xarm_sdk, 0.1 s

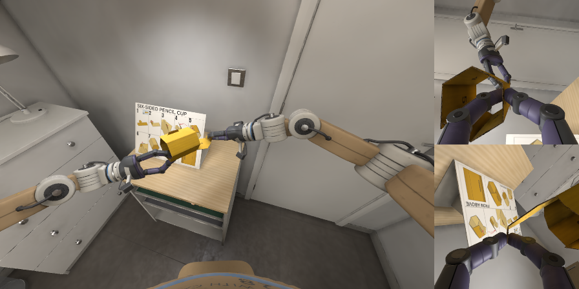R 521 4 289, 41 77 -49, -45 64 63, 0, tips 0 -6 145, 0 7 146. L 415 141 289, 27 -96 1, -13 -5 -99, 0, tips 0 3 145, 0 -8 146. Camera 99 -1 660, 72 -2 -70, -3 -100 0
right.set_servo_cartesian([520.8, 4.1, 288.9, 127.9, 37.5, 177.1])
right.set_gripper_position(0)
right.move_thumb(0.0, -6.1, 145.3)
right.move_index(0.0, 7.1, 146.2)
left.set_servo_cartesian([415.2, 140.6, 289.3, -89.4, -8.2, -164.4])
left.set_gripper_position(0)
left.move_thumb(0.0, 3.2, 145.0)
left.move_index(0.0, -8.2, 145.6)

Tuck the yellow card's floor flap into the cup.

right.set_servo_cartesian([520.9, 4.7, 288.2, 126.8, 36.7, 176.2])
right.set_gripper_position(16)
right.move_thumb(0.0, -10.1, 145.3)
right.move_index(0.0, 11.1, 146.2)
left.set_servo_cartesian([415.2, 140.6, 289.3, -89.4, -8.1, -164.3])
left.set_gripper_position(2)
left.move_thumb(0.0, -16.8, 133.5)
left.move_index(0.0, 25.9, 122.6)
